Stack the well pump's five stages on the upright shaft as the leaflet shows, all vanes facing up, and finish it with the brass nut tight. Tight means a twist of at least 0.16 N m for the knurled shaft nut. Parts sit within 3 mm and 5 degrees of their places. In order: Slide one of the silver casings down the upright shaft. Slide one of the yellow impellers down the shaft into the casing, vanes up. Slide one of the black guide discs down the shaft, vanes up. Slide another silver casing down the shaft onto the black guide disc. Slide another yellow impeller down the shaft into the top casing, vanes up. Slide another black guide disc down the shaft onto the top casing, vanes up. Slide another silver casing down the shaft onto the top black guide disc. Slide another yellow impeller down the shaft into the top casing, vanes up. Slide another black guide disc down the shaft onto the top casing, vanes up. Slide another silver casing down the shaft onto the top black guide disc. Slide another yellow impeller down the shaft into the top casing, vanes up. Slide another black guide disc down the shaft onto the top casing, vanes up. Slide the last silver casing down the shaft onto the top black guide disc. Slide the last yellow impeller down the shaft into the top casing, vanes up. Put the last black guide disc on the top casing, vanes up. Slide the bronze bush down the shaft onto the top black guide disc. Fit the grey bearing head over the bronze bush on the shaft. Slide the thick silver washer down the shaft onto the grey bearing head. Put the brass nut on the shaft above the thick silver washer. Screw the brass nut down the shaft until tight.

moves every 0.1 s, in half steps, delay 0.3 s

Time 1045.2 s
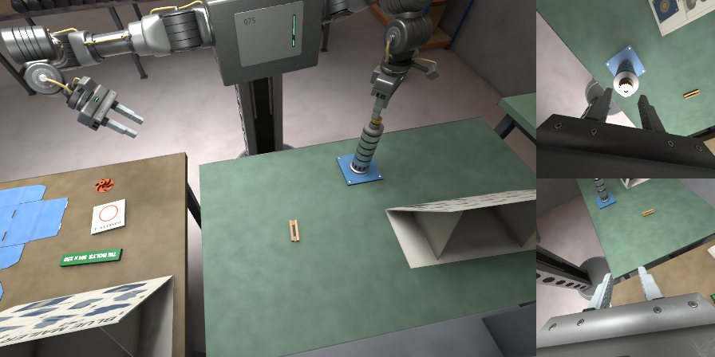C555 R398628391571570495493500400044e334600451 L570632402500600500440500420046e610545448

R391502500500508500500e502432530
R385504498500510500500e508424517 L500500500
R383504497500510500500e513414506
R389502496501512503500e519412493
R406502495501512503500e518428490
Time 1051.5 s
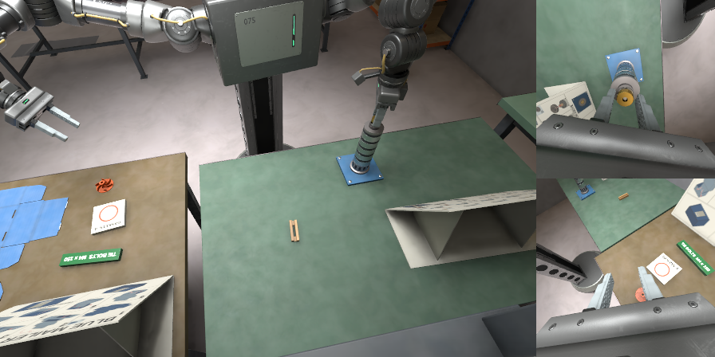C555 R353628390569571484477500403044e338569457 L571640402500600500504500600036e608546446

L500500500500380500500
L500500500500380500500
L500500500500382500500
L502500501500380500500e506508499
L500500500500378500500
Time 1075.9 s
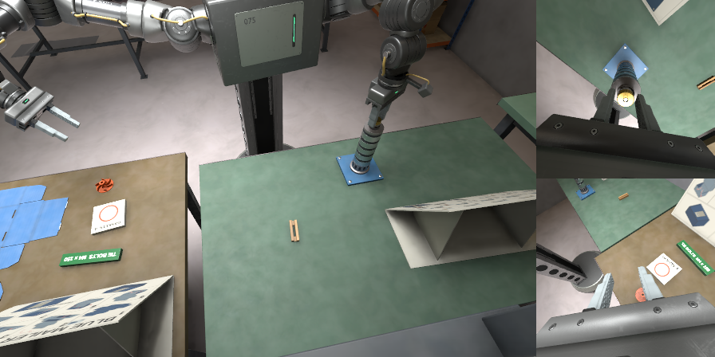C555 R353628390569571484477500403044e338569457 L570641402500600500438500421036e613553444

L500498500500388500500
L498498499500386500500e501504498
L500500500500386500500
L502502501500386500500
L502500501500386500500e497494501
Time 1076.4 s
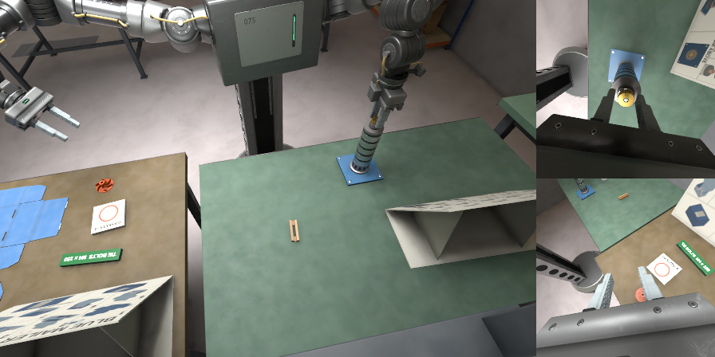C555 R353628390569571484477500403044e338569457 L570641402500600500531500405036e613553444

L500500500500386500500e493486503
L500498500500410500500
L500500500500452500500
L500500500
hold
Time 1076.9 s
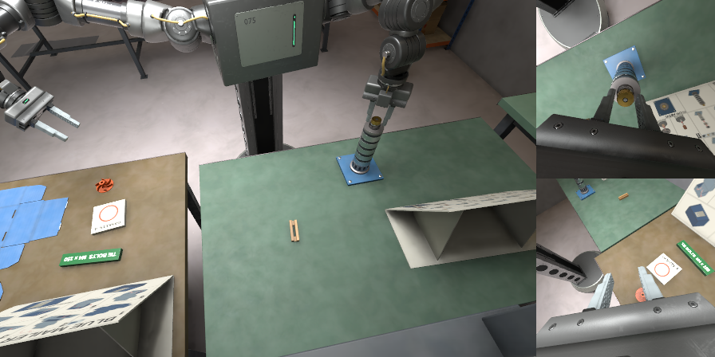C555 R353628390569571484477500403044e338569457 L571641402500600500596499473036e612552444

hold
L500500500500500500464
L500500500
hold
hold
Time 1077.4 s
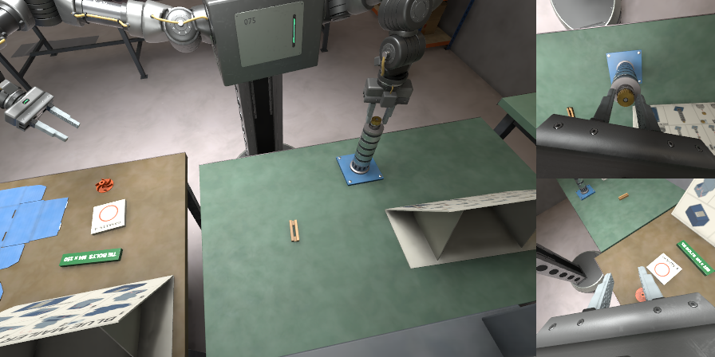C555 R353628390569571484477500403044e338569457 L571641402501600500599499485036e612553444

L500500500500508500500
L500500500500544500500e498492503
L500500500500584500500
L500500500500606500500
L500500500502612501500e496490502
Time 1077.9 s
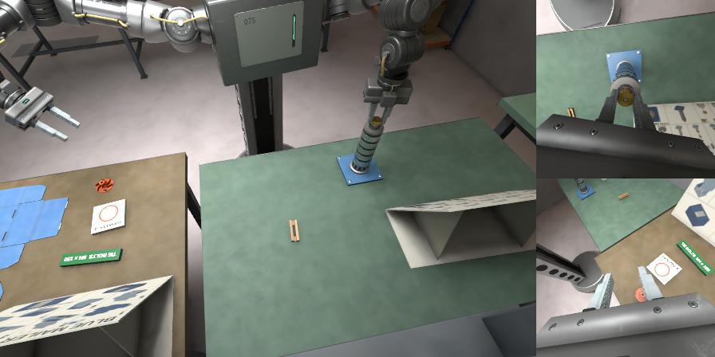C555 R353628390569571484477500403044e338569457 L571641402501600500597499475027e612552444

L500500500502612501500
L500500500500614500500
L500500500500614500500e493490503
L500500500500614500500
L500500500500612500500
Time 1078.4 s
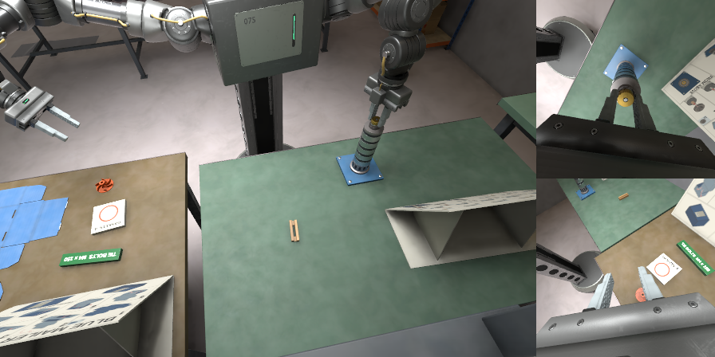C555 R353628390569571484477500403044e338569457 L571641402500600500537500407027e611550444

L500500500500612500500e492488502
L499500502500612500500
L499500502500612500500
L499500502500614500500e492490502
L499500502500614500500
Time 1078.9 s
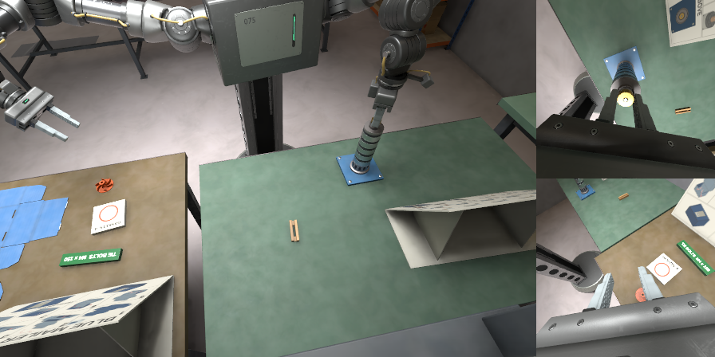C555 R353628390569571484477500403044e338569457 L571641402500600500443500418027e609547445

L499500502501614498500
L499500502501612498500e490490501
L500500500500612500500e501504498
L500500500500614500500
L500500500500614500500
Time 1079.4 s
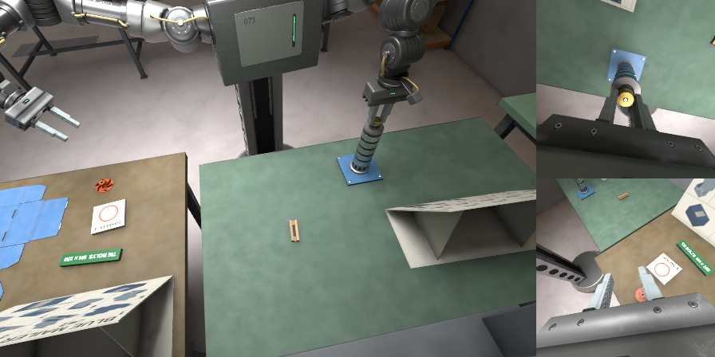C555 R353628390569571484477500403044e338569457 L571641402500600500400500500027e608545446

L500500500500608500500
L500500500500590500500
L500500500500572500500
L500500500500562500500
L500500500500560500500e506508499
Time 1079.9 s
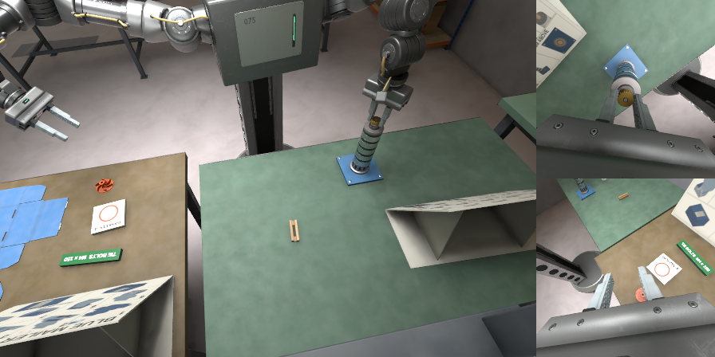C555 R353628390569571484477500403044e338569457 L571641402500600500439500580027e608545445

L502500501500558500500
L502500501500558500500
L502500501500560500500
L500500500500556500500
L497500501500538500500
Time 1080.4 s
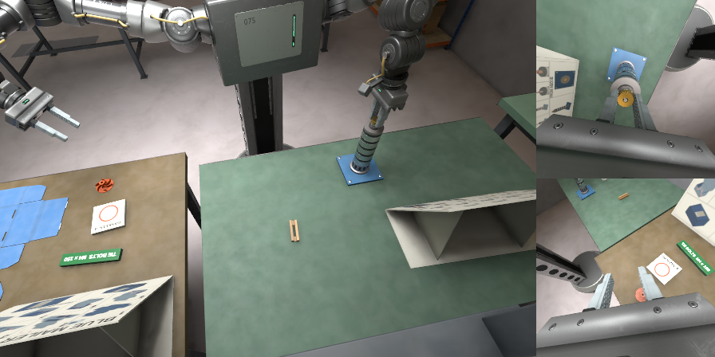C555 R353628390569571484477500403044e338569457 L571641402500600500486500599027e608546445

hold
hold
L500500500500502500500
hold
hold
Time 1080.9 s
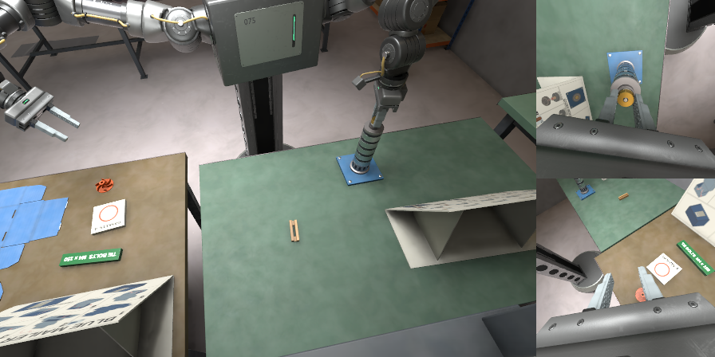C555 R353628390569571484477500403044e338569457 L571641402500600500512500599027e608545445

hold
L500500500500504500500
L500500500500524500500
L500500500500540500500
L502500501500534500500
hold
L502500501500504500500
hold
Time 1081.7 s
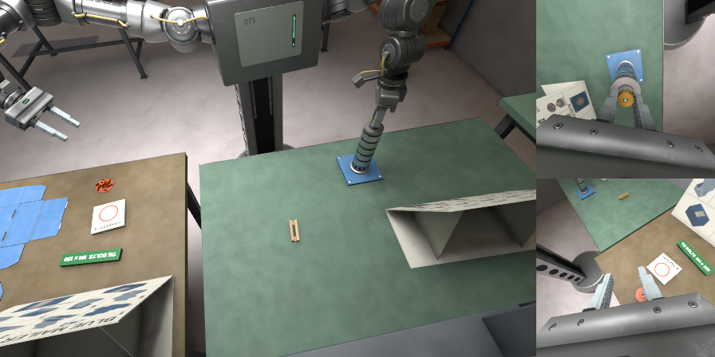C555 R353628390569571484477500403044e338569457 L570641402500600500529500596027e608545445

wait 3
L500500500500506500500
L500500500500524500500
L500500500500540500500
L500500500500536500500
hold
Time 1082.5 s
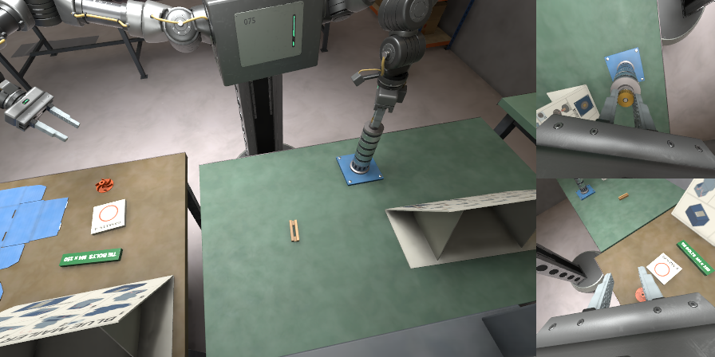C555 R353628390569571484477500403044e338569457 L571641402500600500533500594026e608545446

hold
hold
L500500500500502500533
hold
hold
hold
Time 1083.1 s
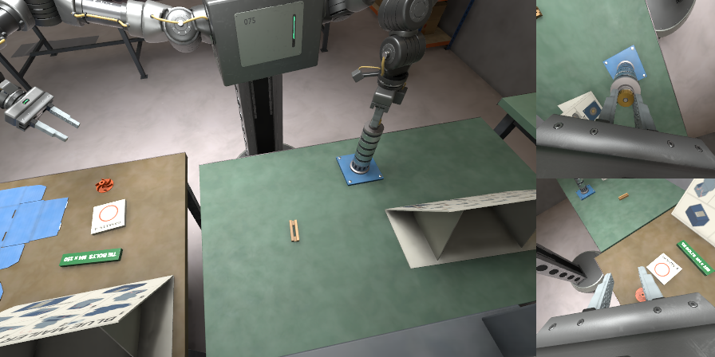C555 R353628390569571484477500403044e338569457 L571641402500600500550500587027e607545446

hold
hold
L502492501
L502478501
L502458504
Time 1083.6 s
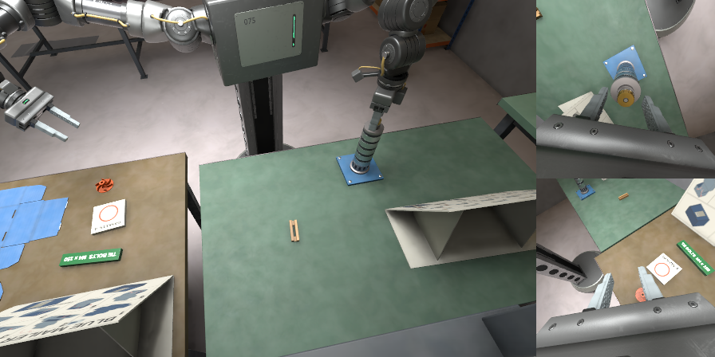C555 R353628390569571484477500403044e338569457 L570641402500600500550500586060e607545445

L507440511
L514432526e506458551
L525434547
L538446567
L547460579
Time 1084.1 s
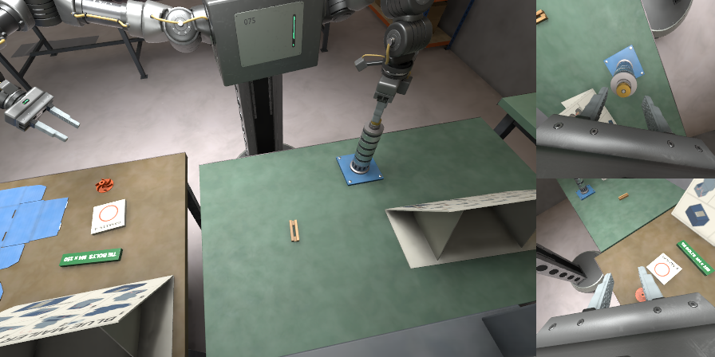C555 R353628390569571484477500403044e338569457 L572630404500600500551500586060e608539452

L549472583
L545482576
L531490555
L515496528
L505498508
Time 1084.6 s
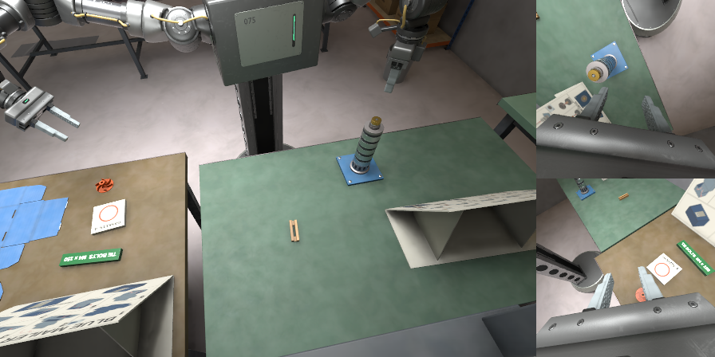C555 R353628390569571484477500403044e338569457 L582620422500600499550501586060e618535473

hold
R500500500
hold
hold
hold
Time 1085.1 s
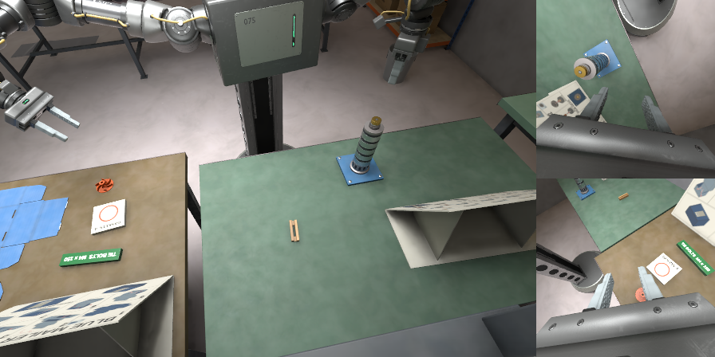C555 R353628390569571484477500403044e338569457 L584620426500600500551500586060e620536476

hold
hold
hold
hold
hold
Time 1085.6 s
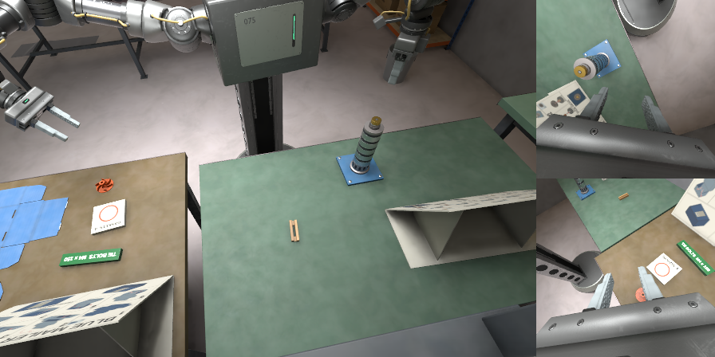C555 R353628390569571484477500403044e338569457 L584620426500600500550500586060e620536476

hold
hold
hold
hold
hold
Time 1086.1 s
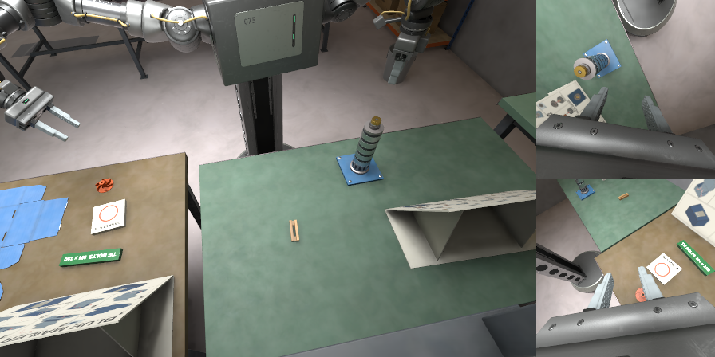C555 R353628390569571484477500403044e338569457 L584620426500600500550500586060e620536476

done
